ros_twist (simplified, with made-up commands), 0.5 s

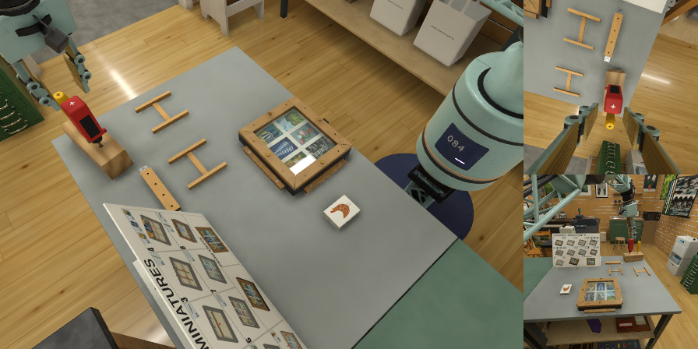R 977 -561 1084, 4 -26 -97, 99 16 0, 56. Base. Camera 972 73 1583, -32 -39 -86, -78 62 1

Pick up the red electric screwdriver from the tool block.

twist: {linear: {x: 0.008, y: -0.003, z: -0.124}, angular: {x: 0.00, y: 0.00, z: 0.02}}
gripper: {position: 0.056}
cmd_vel: {linear: {x: 0.000, y: 0.000}, angular: {z: 0.000}}
